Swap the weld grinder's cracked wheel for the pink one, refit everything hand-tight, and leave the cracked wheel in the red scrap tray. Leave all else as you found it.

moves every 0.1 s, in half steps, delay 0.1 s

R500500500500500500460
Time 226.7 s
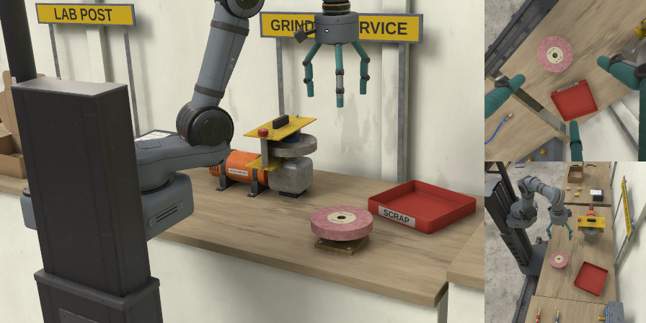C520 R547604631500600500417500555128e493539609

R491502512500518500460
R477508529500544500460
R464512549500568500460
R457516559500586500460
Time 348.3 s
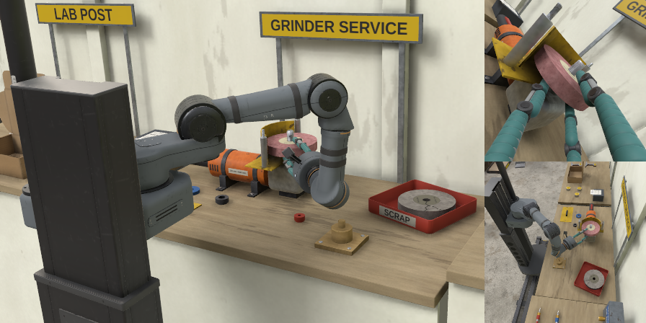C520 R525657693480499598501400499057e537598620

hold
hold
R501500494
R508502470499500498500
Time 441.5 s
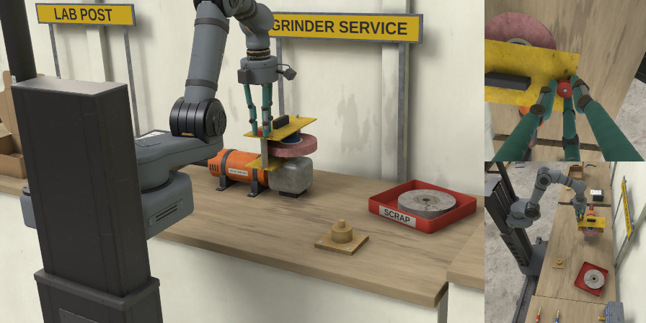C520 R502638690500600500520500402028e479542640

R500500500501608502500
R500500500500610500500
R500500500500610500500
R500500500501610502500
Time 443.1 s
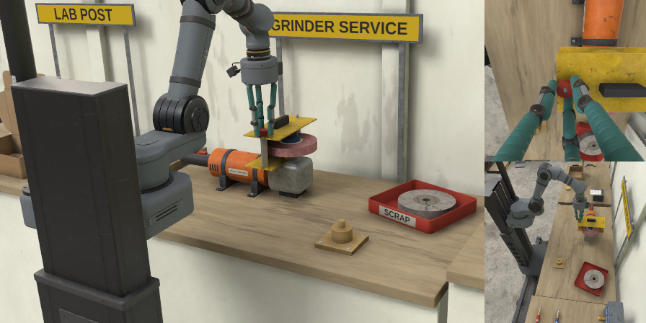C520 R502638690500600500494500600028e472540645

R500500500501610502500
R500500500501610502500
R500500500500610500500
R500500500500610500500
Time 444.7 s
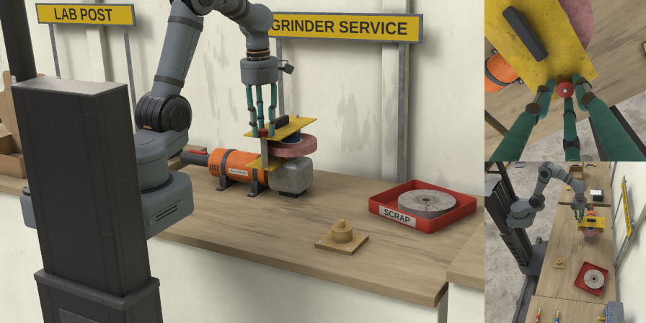C520 R502638690500600500592500460038e465541649

R500500500500460500500
R500500500500422500500
R502500499500402500500
R500500500500400500500e517498490
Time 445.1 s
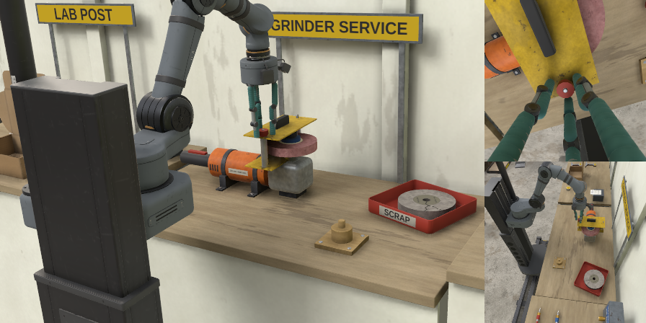C520 R502638690500600500599500488038e466540649

R500500500500400500500
R500500500500400500500
R500500500500400500500
R500500500500400500500
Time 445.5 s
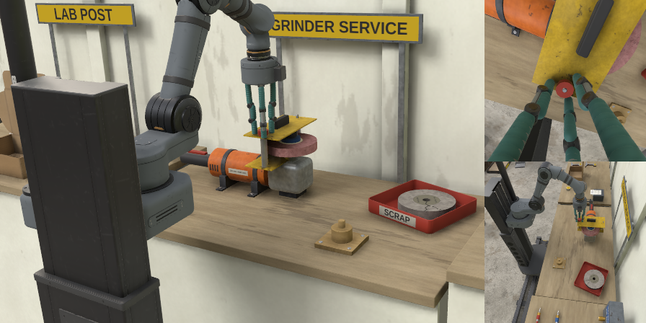C520 R502638690500600500580500559038e469540647

R500500500500400500500
R500500500500400500500
R500500500500400500500
R500500500500400500500
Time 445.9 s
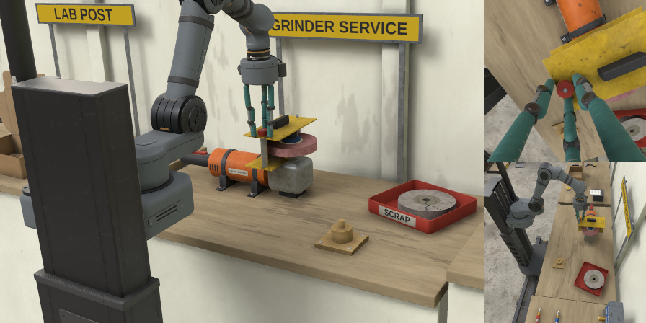C520 R502638690500600500519500598038e471540645

R500500500500400500500
R500500500500408500500
R500500500500442500500
hold
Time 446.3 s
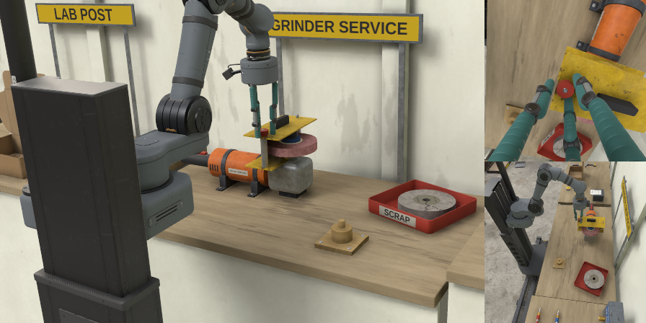C520 R502638690500600500448500586038e473540644

hold
hold
R500500500500500500481
hold
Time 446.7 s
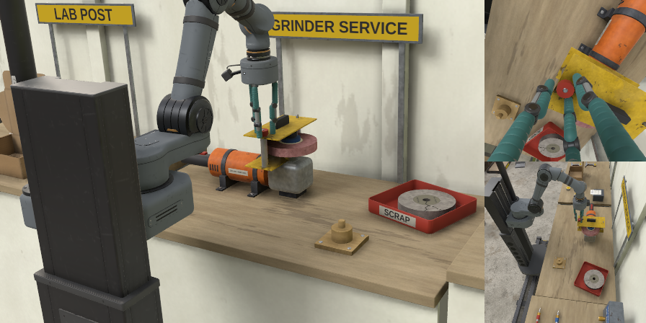C520 R502638690500600500441500580038e474540644

hold
hold
hold
hold
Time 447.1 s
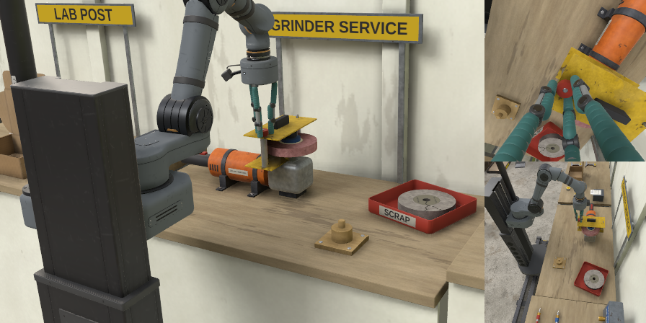C520 R502638690500600500440500580028e473540644

hold
hold
R500500500500524500500
R500500500500566500500
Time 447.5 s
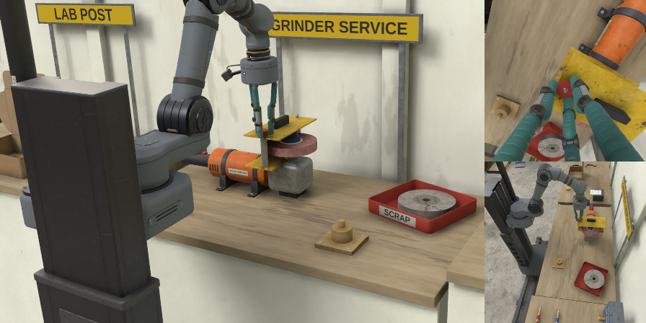C520 R502638690500600500442500581027e473540644

R500500500501596502500
R500500500501606502500
R500500500501608502500
R500500500501608502500
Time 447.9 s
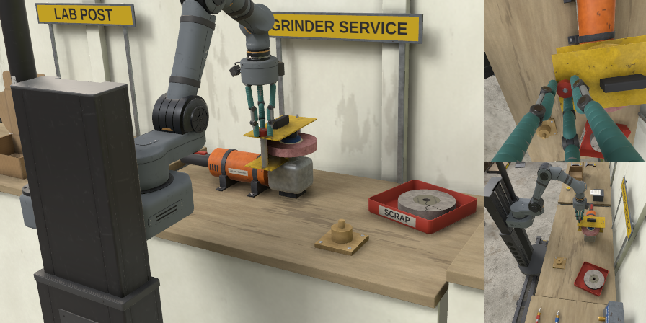C520 R502638690500600500508500600027e472540645

R500500500501606502500
R500500500501606502500
R500500500501606502500
R500500500501608502500
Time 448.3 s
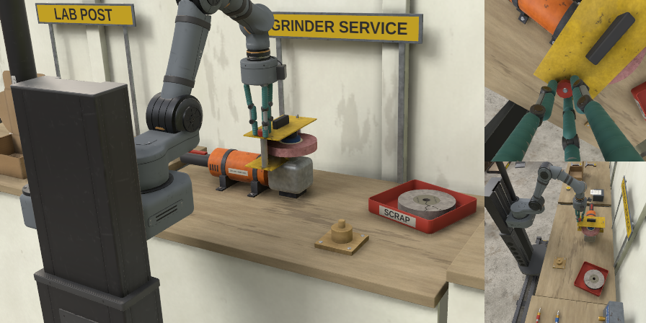C520 R502638690500600500577500564027e469540647

R500500500500594500500
R500500500500570500500
R500500500500552500500
R500500500500548500500
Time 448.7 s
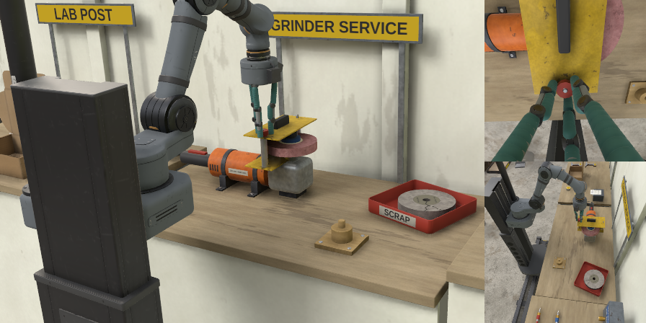C520 R502638690500600500600500508027e467540648

R500500500500538500500
R500500500500520500500
hold
hold
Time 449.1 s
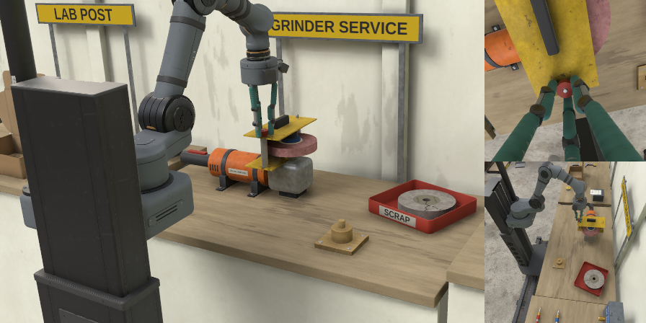C520 R502638690500600500599500489028e467541649

R500500500500504500532
hold
hold
hold
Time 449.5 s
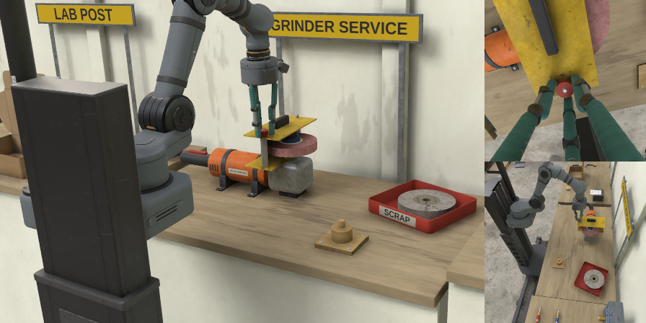C520 R502638690500600500599500488032e467541649

hold
hold
hold
hold
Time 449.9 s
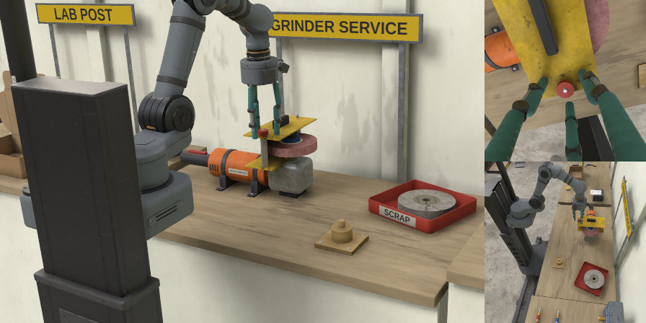C520 R502638690500600500599500487060e467541649

R500484500500498500500
R500454500500494500500
R502430493500486500500
R507418482500476500500
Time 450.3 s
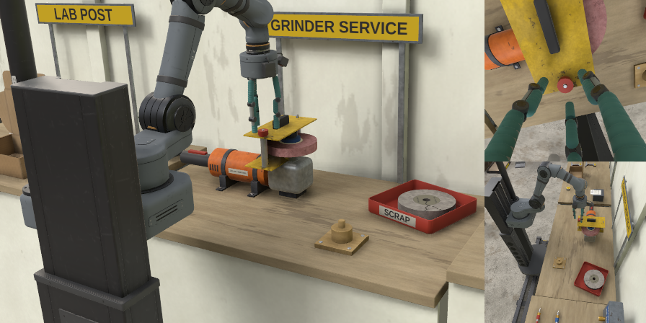C520 R502634690500600500599500489060e466540647

R516424461500468500500
R526442437500464500500
R533458416498462501500
R536464407498462501500
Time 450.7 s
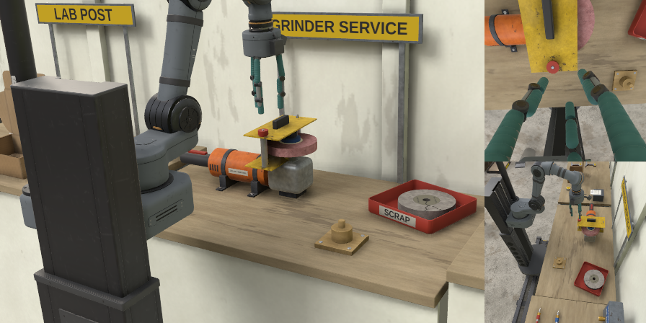C520 R506617680501600501599499514060e465537639

R533470414498466501500
R528476427498472501500e512494452
R519484451498482501500
hold
